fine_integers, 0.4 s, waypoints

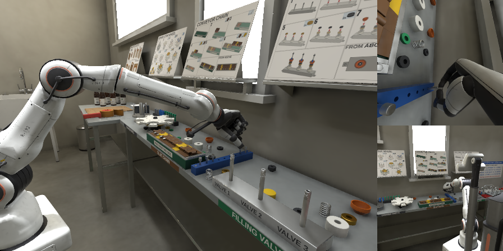R 780 -395 71, 42 -56 -71, 84 53 9, 0, tips 25 52 154, 26 79 156, 10 62 90, -14 58 81, -31 59 73. Base. Camera 22 -755 364, 73 64 -25, 66 -75 1
78011,-39509,7098,12010,20767,-3797,0,2455,5180,15378,2596,7901,15638,954,6228,9031,-1417,5850,8106,-3074,5878,7312,0,0,0

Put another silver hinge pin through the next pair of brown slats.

76026,-37260,10098,14419,20625,-3876,0,2533,5805,15073,2697,7231,15294,954,6417,8858,-1409,6041,7925,-3023,5878,7270,14,-45,0
